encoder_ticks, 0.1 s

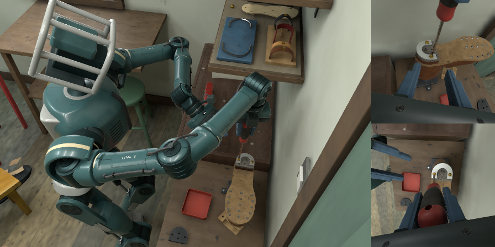R joints 110 10 -93 55 -71 101 -47, 550 -55 372, -2 4 -100, 100 7 -2, 33. L joints 82 34 -83 124 -141 66 64, 479 -11 281, 67 -47 -57, -56 -83 1, 41. Torso joints 390. Base. Camera 367 -731 1186, -1 65 -76, 100 2 0
3303,2161,995,2679,1237,3199,1516,33,2987,2431,1102,3458,442,2796,2776,41,390,0,0,2048

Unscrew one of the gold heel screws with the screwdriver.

3327,2168,951,2697,1267,3168,1863,0,2986,2432,1101,3458,442,2796,2776,41,390,0,0,2048
